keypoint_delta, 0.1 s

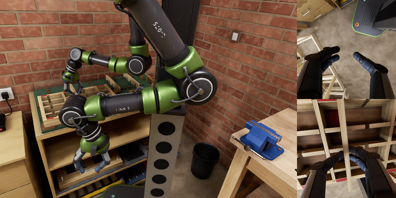R -393 550 991, 6 99 16, 85 -13 51, 5, tips 0 -12 144, 12 10 146, -12 10 147. L -164 543 455, -21 98 -2, 97 21 9, 32, tips 0 25 145, 12 -24 146, -12 -24 146. Base. Camera 1513, 3 49 87, 100 -7 0

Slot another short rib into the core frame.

R500501501504500503495502498t500530482i500474485m500472485 L500500500t500500500i500500500m500500500 B500500500
